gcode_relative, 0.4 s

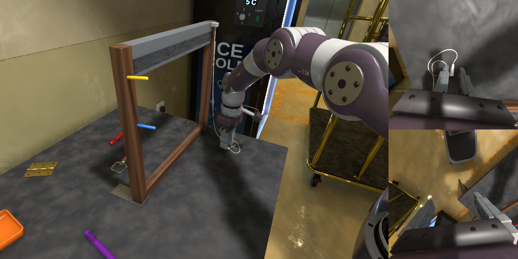R 312 -159 1125, 0 0 -100, 0 100 0, 94. L 589 61 824, -1 0 -100, -40 92 1, 24. Camera 76 493 1296, 73 -42 -54, -48 -88 4

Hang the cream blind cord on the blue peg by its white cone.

T2 G91 G1 X0.4 Y0.0 Z-9.8 A0.0 B0.0 C0.2 S24.0
